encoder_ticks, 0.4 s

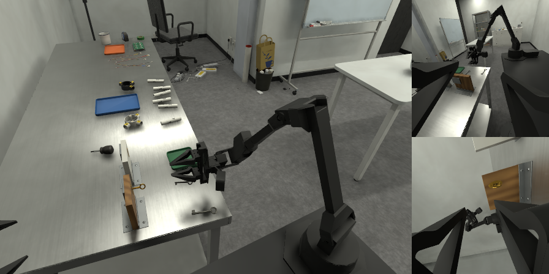R joints 12 28 120 107 78 121, 438 -197 940, 16 99 -2, -1 -2 -100, 44. L joints 35 -22 144 114 49 28, 262 159 1080, 20 -98 -10, -91 -14 -39, 66. Camera -98 -35 1504, 70 -35 -62, -45 -90 1
2181,2365,3413,3269,2937,3427,44,2442,1800,3689,3341,2606,2366,66

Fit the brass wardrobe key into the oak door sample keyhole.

2175,2343,3418,3260,2937,3443,44,2442,1800,3689,3341,2606,2366,66
